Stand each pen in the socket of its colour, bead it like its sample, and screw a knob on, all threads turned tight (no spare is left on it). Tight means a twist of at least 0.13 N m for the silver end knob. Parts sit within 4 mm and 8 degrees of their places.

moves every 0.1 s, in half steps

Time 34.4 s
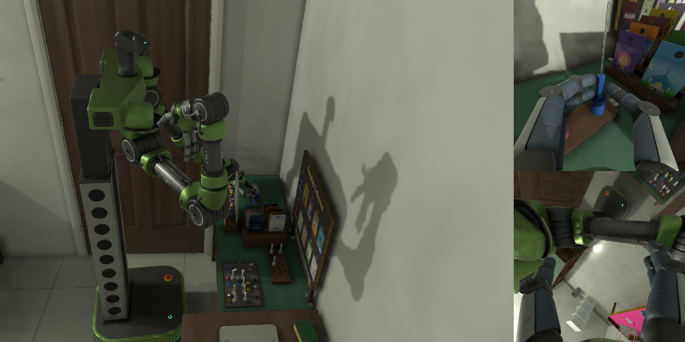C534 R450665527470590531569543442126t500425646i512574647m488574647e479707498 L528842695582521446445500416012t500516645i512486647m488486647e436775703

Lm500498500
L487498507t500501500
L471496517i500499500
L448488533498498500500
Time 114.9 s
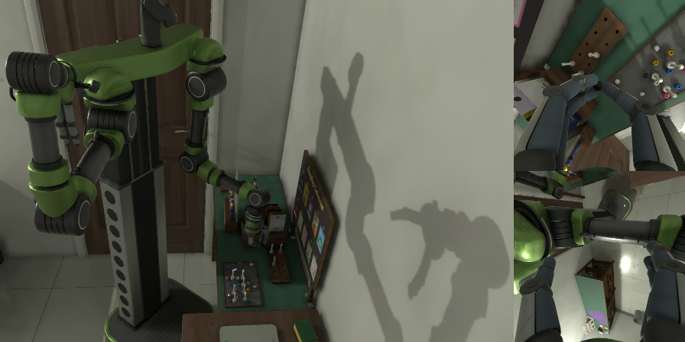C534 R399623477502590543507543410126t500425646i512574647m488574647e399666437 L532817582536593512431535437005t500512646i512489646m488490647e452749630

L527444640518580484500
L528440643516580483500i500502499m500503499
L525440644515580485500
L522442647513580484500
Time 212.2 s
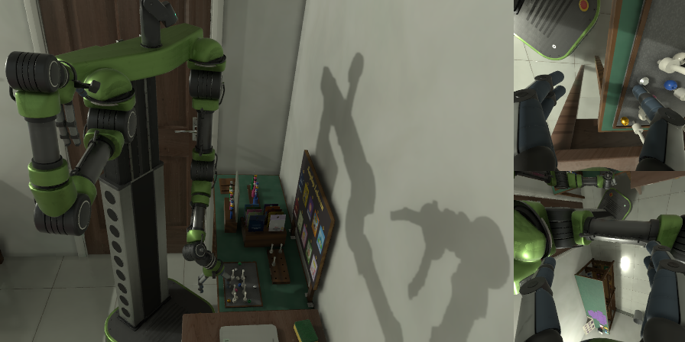C534 R399623477502590543507543410126t500425646i512574647m488574647e399666437 L486856547508600501599492511099t500559646i512442647m488442647e464749612

hold
L495488487
L492478468
L490470443
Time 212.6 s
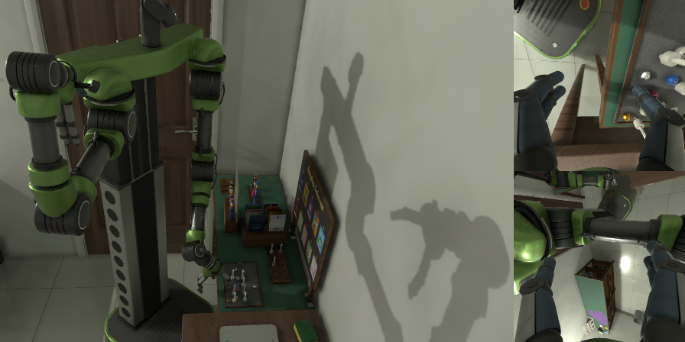C534 R399623478502590543507543410126t500425646i512574647m488574647e399666437 L485855544508600501599492511099t500559646i512442647m488442647e464749612

L491470429
L499478417
L506490415
L515500424
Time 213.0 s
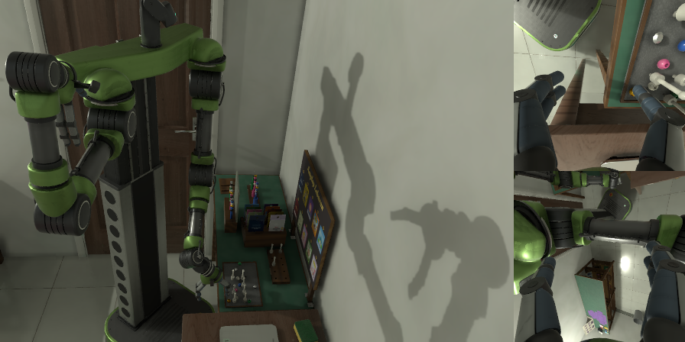C534 R399623477502590543507543410126t500425646i512574647m488574647e399666437 L485852531508600501599492511099t500559646i512442647m488442647e464747601

L520504439
L517504461
hold
hold
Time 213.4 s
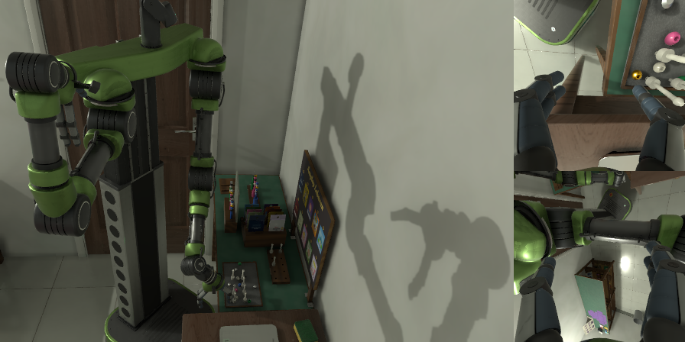C534 R399623477502590543507543410126t500425646i512574647m488574647e399666437 L488853524508600501599492511099t500559646i512442647m488442647e465744589

hold
hold
hold
L497506501
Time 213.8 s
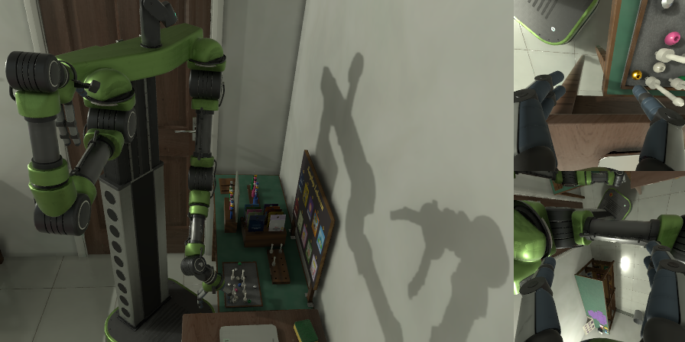C534 R399623478502590543507543410126t500425646i512574647m488574647e399666437 L488853524508600501599492511099t500559646i512442647m488442647e465744589

L497512501
L497516503
L498516504
L498514504
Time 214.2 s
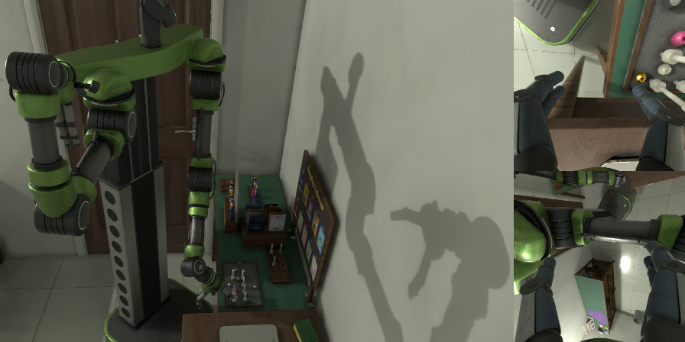C534 R399623477502590543507543410126t500425646i512574647m488574647e399666437 L487855525508600501599492511099t500559646i512442647m488442647e464742586

hold
L499504502
L500502504
L501502509
